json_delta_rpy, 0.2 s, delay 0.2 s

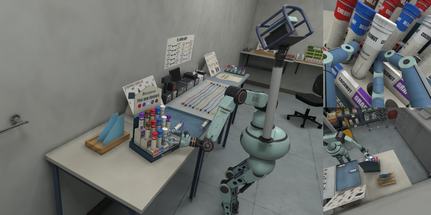R 433 599 110, 95 32 2, 32 -95 -1, 26, tips 0 -42 148, 7 5 147, -9 8 147. Base. Camera -80 1707 853, 41 -81 -41, -86 -49 11

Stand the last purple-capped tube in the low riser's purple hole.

{"arm": {"position": {"x": -6.9, "y": -6.8, "z": 0.9}, "rotation": {"roll": 0.5, "pitch": -0.5, "yaw": -0.5}, "grip": 0.15, "thumb": {"thumb_x": 0.0, "thumb_y": 1.0, "thumb_z": -0.5}}}
